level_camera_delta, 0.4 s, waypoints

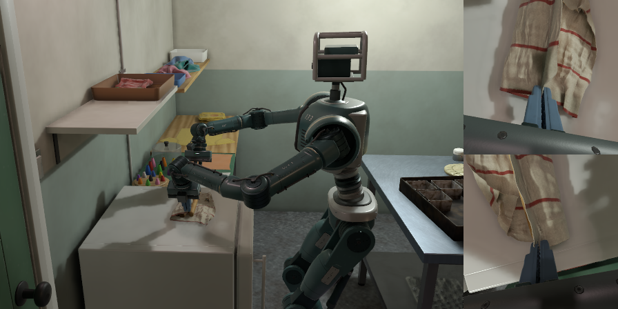R -147 711 1796, -4 94 -35, -99 0 11, 2. L -164 718 1524, 6 91 40, 99 0 -13, 2. Base. Camera 773, 0 32 95, 100 0 0

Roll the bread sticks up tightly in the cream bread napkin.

R508507500502500500503 L504507498499500500503 B500500500
